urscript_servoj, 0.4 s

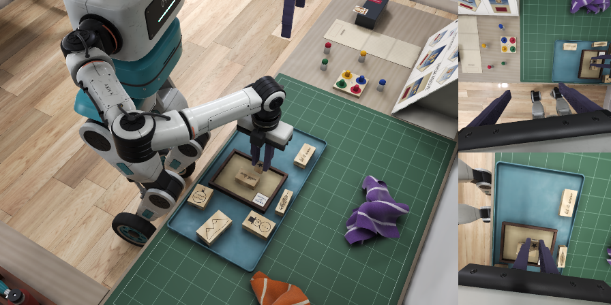R joints 94 43 -95 93 -87 88 -30, 499 -221 891, 0 0 -100, 98 -18 0, 22. L joints 128 21 -104 78 -56 98 -125, 470 102 1119, 0 0 -100, 0 -100 0, 128. Torso joints 320. Camera 667 -908 1865, -21 56 -80, 94 35 0
servoj([1.6432, 0.7455, -1.6564, 1.6198, -1.5208, 1.5337, -0.5165]) # right
rq_move(211) # right
servoj([2.2320, 0.3656, -1.8110, 1.3561, -0.9752, 1.7180, -2.1807]) # left
rq_move(0) # left
set_torso([0.320])

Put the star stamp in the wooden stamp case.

servoj([1.6088, 0.7504, -1.6694, 1.6234, -1.5484, 1.4990, -0.5150]) # right
rq_move(231) # right
